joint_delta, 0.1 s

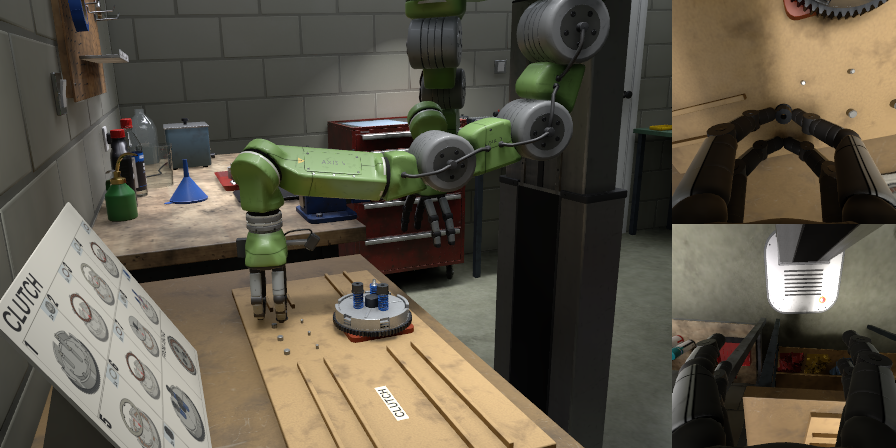R joints -48 -50 17 148 114 155 72, 150 -121 56, 0 0 -100, 0 100 0, 126, tips 18 -74 147, 18 74 147, -18 74 147, -18 -74 147. L joints -12 15 48 35 42 -122 -56, 586 87 28, 0 0 -100, 34 94 0, 15, tips 18 15 147, 18 -16 147, -18 -8 144, -18 7 144. Torso joints 733. Base. Camera 819 993 430, -36 -90 -26, -92 38 -4

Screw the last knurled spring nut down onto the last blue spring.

R500500499500500500501500 L500496515499509484509486t500494498i500509497m500501499r500499499 B500500500
